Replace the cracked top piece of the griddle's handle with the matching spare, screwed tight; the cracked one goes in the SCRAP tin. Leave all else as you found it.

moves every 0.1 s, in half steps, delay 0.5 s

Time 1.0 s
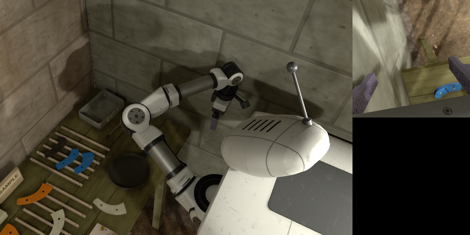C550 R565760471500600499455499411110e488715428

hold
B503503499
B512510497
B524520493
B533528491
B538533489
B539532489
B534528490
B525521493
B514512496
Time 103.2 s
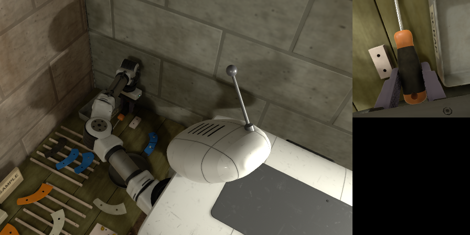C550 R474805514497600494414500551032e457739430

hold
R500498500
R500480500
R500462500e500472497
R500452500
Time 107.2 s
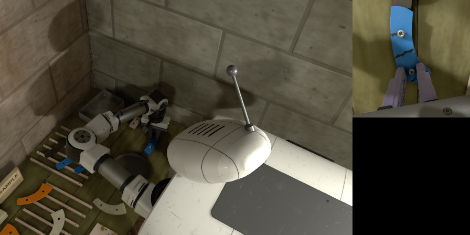C550 R505810483500600500403500525017e446737417

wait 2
R500496500
R500490500
R500488500
R500490500
R500494500
hold
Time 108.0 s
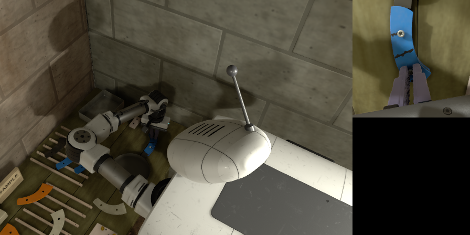C550 R505810483500600500403500525007e446737417

hold
hold
R499490502
R495482506
R480482525
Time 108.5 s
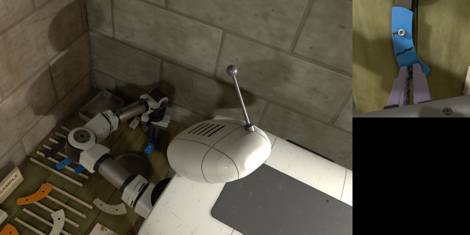C550 R505808483500600500403500525007e446736416

R463488545e506494508
R452494562e510498513
R447498568e512508517
R444500568e515512523
R447500565e518510525
R456498554e516508521
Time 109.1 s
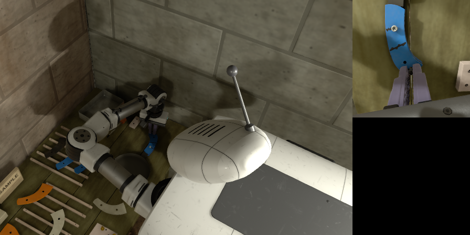C550 R502804486500600500403500526007e446735417

R467500540e513506516
R482504522
R494508508
hold
hold
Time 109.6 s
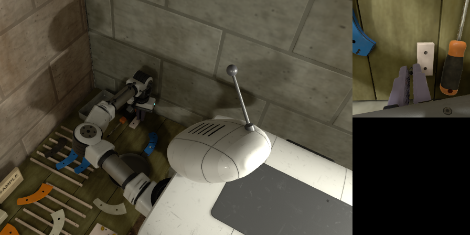C550 R488804504500600500403500526007e450737422

hold
R500502500
R500506500
R503510500
R503510500
R501510498
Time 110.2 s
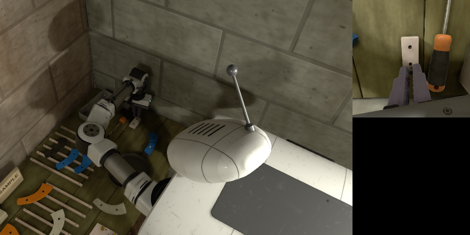C550 R485805508500600500403500526007e452738425

R500510500
R500512500
R500512500
R500510500
R500510500
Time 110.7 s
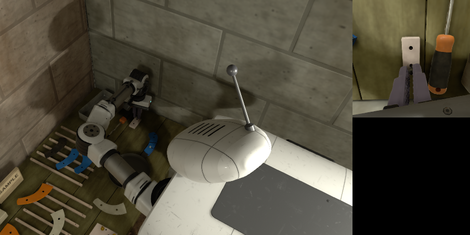C550 R485807508500600500403500525007e452739425

R500510500
R500510500
R500508500
R500500500
hold
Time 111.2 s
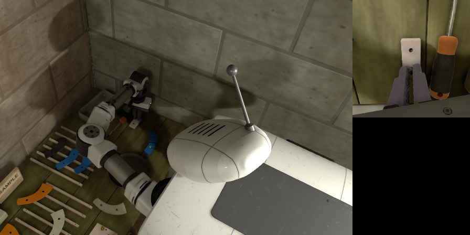C550 R485810508500600500403500525007e452741425

hold
hold
hold
hold
R500500500500500500510
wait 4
R500492500
R501480498
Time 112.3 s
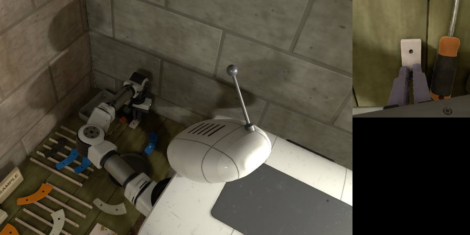C550 R485811508500600500403500525007e452742425

R507474485
R515474466
R524482442
R531492424500498500500e469484456
R535496415e470482455
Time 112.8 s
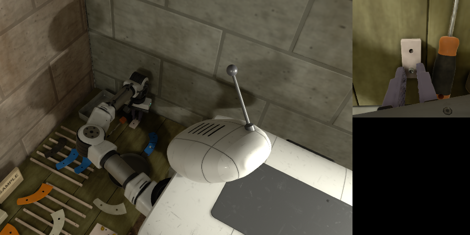C550 R485810508500600500403500525017e452742425

R538498412498498499500e474484459
R538498412498498499500e478488461
R537498414e481488464
R532498426498498499500
R525498441
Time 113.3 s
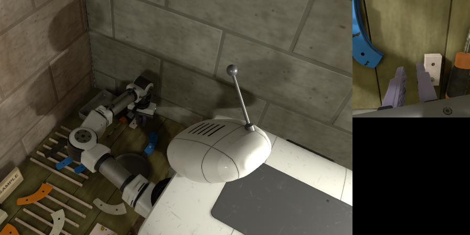C550 R491805494500600501403499525017e447738418

R516504464
R507510485
R503510497
hold
hold
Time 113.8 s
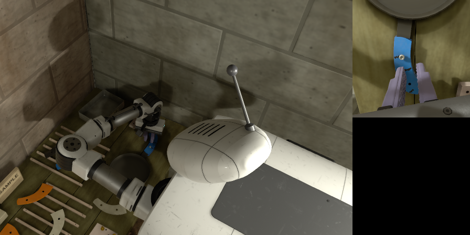C550 R501804472500600500403500523017e441734407

R500504500
R500510500
R498514499
R498516499
R499514502
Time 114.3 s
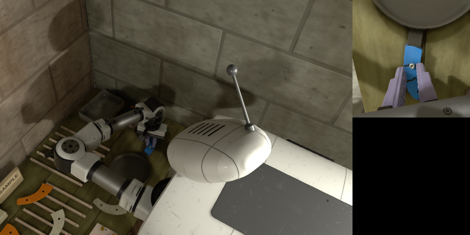C550 R502806469500600500403500523017e440735406

R499512502
hold
hold
R500500500500500500483
hold
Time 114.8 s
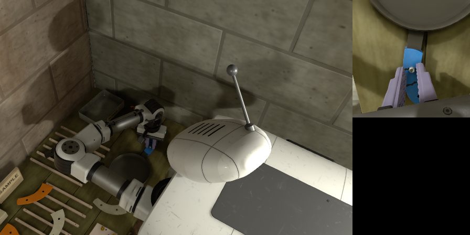C550 R502809469500600500403500523017e439736406

hold
hold
hold
hold
hold
R500494500
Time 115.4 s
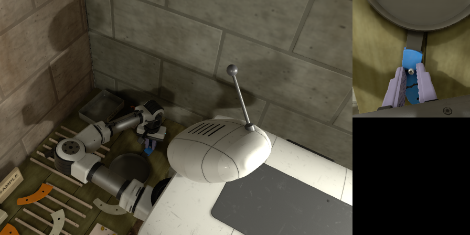C550 R502810469500600500403500523016e439737406

R500490500
R500488500
R500490500e501486498
R500492500e500488497
hold
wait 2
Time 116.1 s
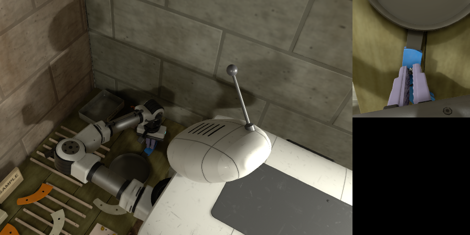C550 R502809469500600500403500523007e439737406

R497490503
R494480511
R478482536
R462492562
R452498577e514504527
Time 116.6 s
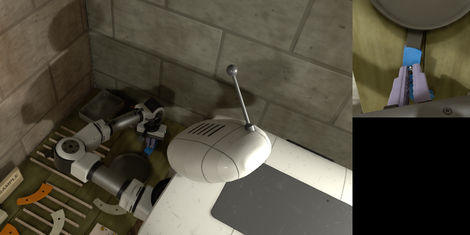C550 R502807469500600500403500523007e440735406

R447498581e516502528
R447498584e519508534
R450498580e521510535
R457500568
R467500553
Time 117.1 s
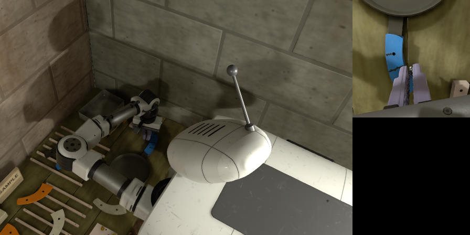C550 R496804479501600499403501523007e441735408

R482504529
R494506511
hold
hold
hold
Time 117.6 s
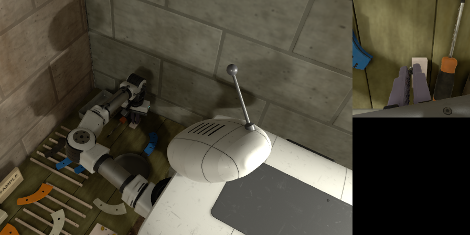C550 R483804499501600499403501523007e446737417

R500502500
R500506500
R502510501
R502512501
R502512501
R500510500
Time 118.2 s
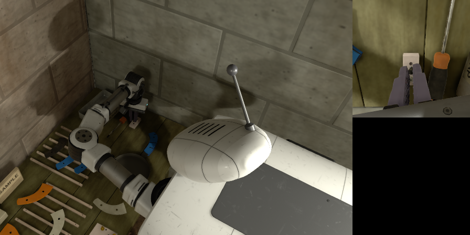C550 R482805501500600500403500523007e447739419

R500510500
R500510500
R500512500
R500510500
R500510500
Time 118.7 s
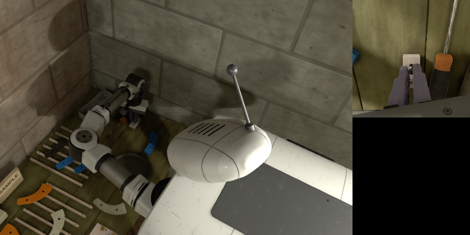C550 R482807501500600500403500523007e447740419

R500510500
R500508500e502494501
R500500500e500500500
hold
hold
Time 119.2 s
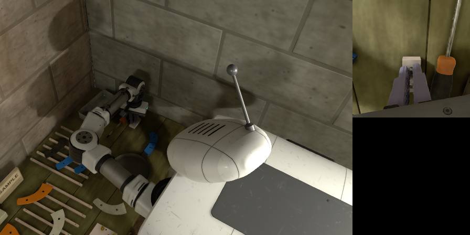C550 R482810501500600500403500523007e447742419

hold
hold
hold
R500500500500500500510
hold
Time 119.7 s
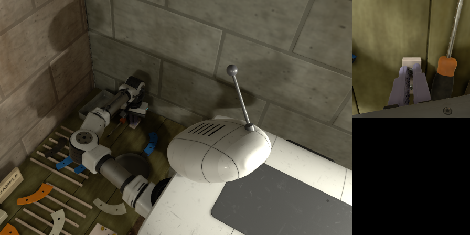C550 R482811501500600500403500523007e447742419

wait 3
R500492500
R500480500
R510474488
R525476469500500500526
R544484449
R560490433e485482475
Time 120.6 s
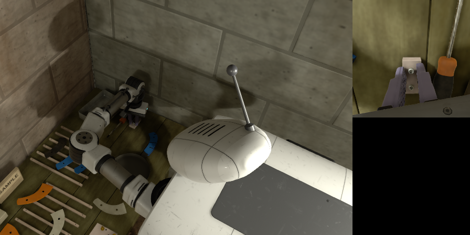C550 R482811501500600500403500523017e447742419

R568496423e486482476
R566498422e490488481
R557500433e491494485
R544500449e495494491
R527504470
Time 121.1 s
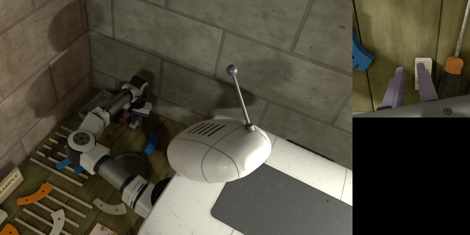C550 R487805495500600500403500523026e445740416

R510510490
R501510498
hold
R500500500
hold
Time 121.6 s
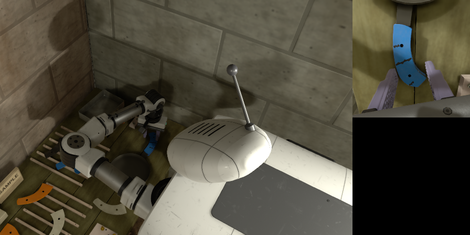C550 R503805477500600500403500523043e443736411

hold
R500504500
R500510500
R500516500
R500520503
R500518503
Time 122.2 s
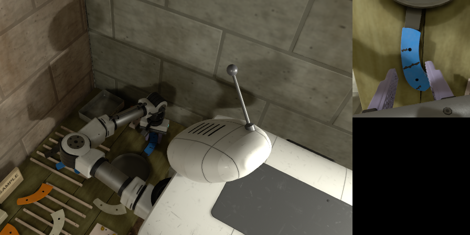C550 R504806476500600500403500523043e443737411

R500514500
R498508499
R498504499500502500500
hold
R500500500500500500497
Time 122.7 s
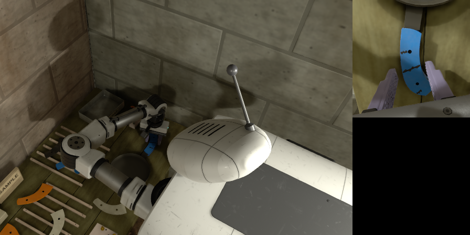C550 R504810476500600500403500523043e443739412

hold
hold
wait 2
R500500500500500500497
hold
R500500500500500500497
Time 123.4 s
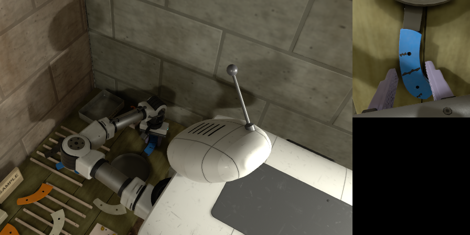C550 R504811476500600500403500524043e442740412

hold
R500500500500500500497
hold
R500500500500500500497
hold
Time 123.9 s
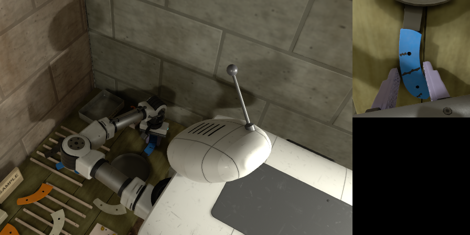C550 R504811476500600500403500524037e442740412

R500500500500500500497
hold
R500494500
R500484500
R500470500
R497460503e499474494
R480460515
R460470530
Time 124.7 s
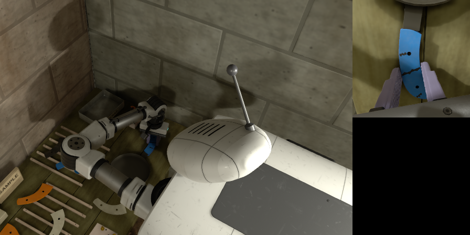C550 R504811476500600500403500524031e442740412

R441480544
R429488553e500500500
R422492555e500500500
R423492556e503500505
R425494555502504501500e507504513
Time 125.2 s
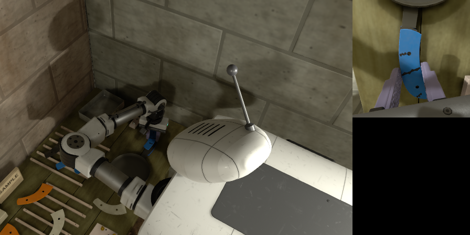C550 R503803477500600500403500524031e442736411

R426496556502508501500e510504519
R427498554500512500500
R427500552500516500500
R430502551502518501500
R430502551502520501500e522506533
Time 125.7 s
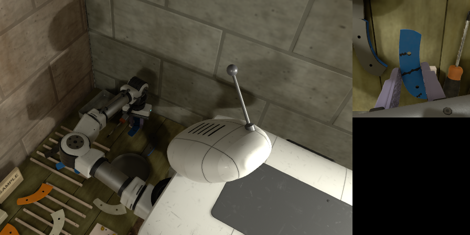C550 R484800491501600500403501524031e443736411

R431502553500522503500
R431502553502522501500
R441504544500520500500
R454502535500516500500
R474500523
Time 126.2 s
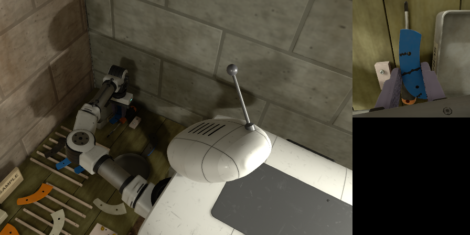C550 R464800505501600500406501535031e446739417

hold
hold
R500500500
hold
R500510500
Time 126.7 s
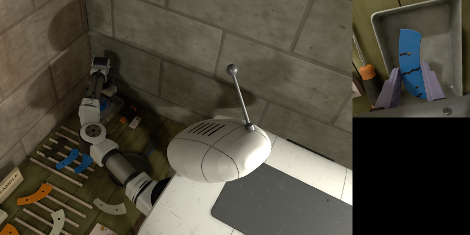C550 R448801517501600499414501552031e455742428

R500522500
R500536500
R500544500e500514500
R500542500
R500532500
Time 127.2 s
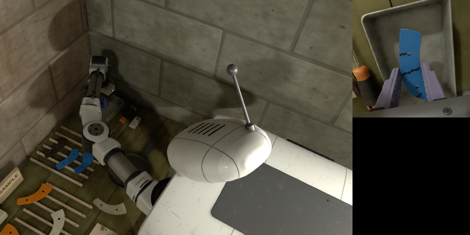C550 R446801518500600500415500552031e456742429

R500522500502502501500
R500516500500502500508
R500508500
hold
hold
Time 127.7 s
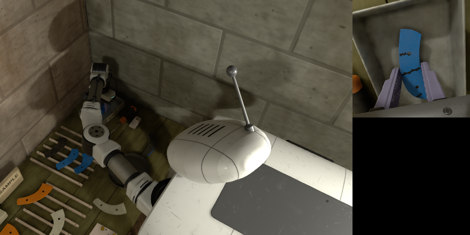C550 R446810518500600500415501552031e455746429

hold
R500482500
R500460497
R496444489
R492442478500500500505
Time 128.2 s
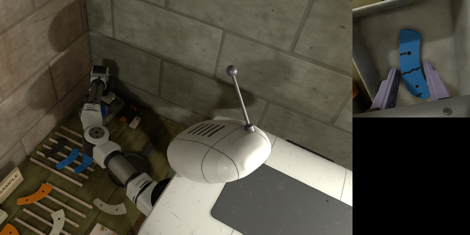C550 R446813518500600500415500553039e456748429

R479458450e456468449
R469484418500502500500
R460502398
R458510391498504499500e437498394
R458512391e447498395
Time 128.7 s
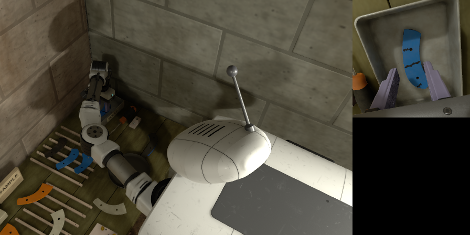C550 R446804517500600500415500553039e454745428

R458512391498504499500e456494392
R457512388
R457510388498504499500
R458510391e479502393
R459510392500502500500e487500396
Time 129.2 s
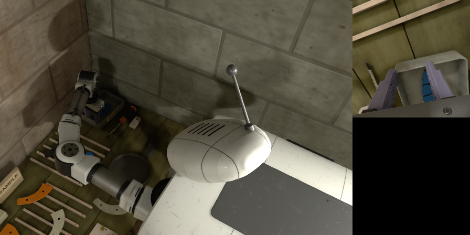C550 R437801493500600500416500555044e439740406

R465508404499502502500e494498410
R472508423498502499500e499498432
R484510456498502499500e500502462
R493512484
R498508499
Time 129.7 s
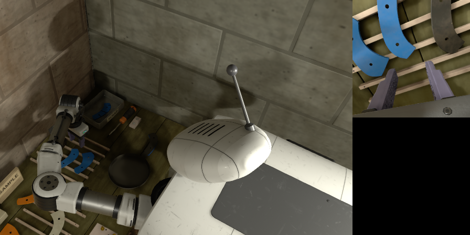C550 R426804464500600500418500557044e430740377

hold
hold
R502506501
R502512501
R502518501
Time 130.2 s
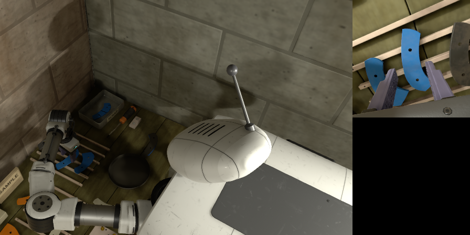C550 R421806450500600500419500559044e429740361

R500520503
R500516503
R500512500
hold
hold
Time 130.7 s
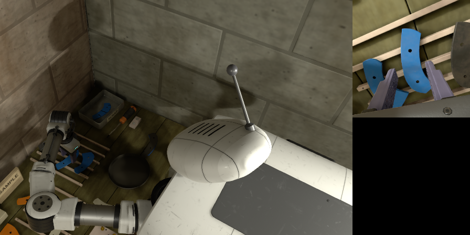C550 R421808451500600500419500558044e429741361

R500500500500500500497
hold
hold
hold
hold
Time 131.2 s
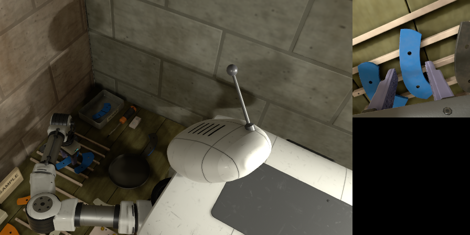C550 R421812451500600500419500558044e429743362

R500500500500500500497
hold
R500500500500500500497
hold
R500500500500500500497
hold
R500500500500500500497
